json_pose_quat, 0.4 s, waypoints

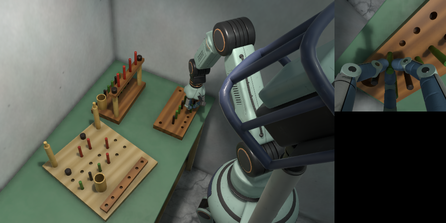R 313 -324 81, -1 0 -100, 97 26 -1, 6, tips 0 -12 145, 9 5 145, -9 5 145. Camera 98 601 1207, 21 -58 -78, -90 -42 7
{"arm": {"position": [0.313, -0.324, 0.081], "rotation": [0.003, -0.609, -0.793, 0.005], "gripper": 0.006, "thumb": [0.000, -0.012, 0.145], "index": [0.009, 0.005, 0.145], "middle": [-0.009, 0.005, 0.145]}}

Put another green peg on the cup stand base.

{"arm": {"position": [0.313, -0.324, 0.082], "gripper": 0.013, "thumb": [0.000, -0.016, 0.146], "index": [0.014, 0.008, 0.146], "middle": [-0.014, 0.008, 0.146]}}
